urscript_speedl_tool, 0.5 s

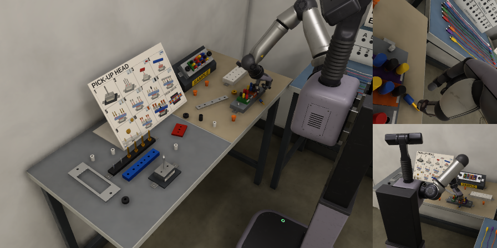R 351 914 1304, 0 100 0, 93 0 38, 10, tips 12 23 105, 13 55 106, 6 36 62, -8 34 55. Base. Camera 1833, 0 65 76, 100 0 0

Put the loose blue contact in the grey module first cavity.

speedl(in_tool([-0.003, 0.005, 0.029, 0.00, 0.00, 0.00]), a=5)
rq_move(226)
set_thumb([0.000, 0.000, 0.000])
set_index([0.000, 0.000, 0.000])
set_middle([0.000, 0.000, 0.000])
set_ring([0.000, 0.000, 0.000])
set_base([0.000, 0.000, 0.000])
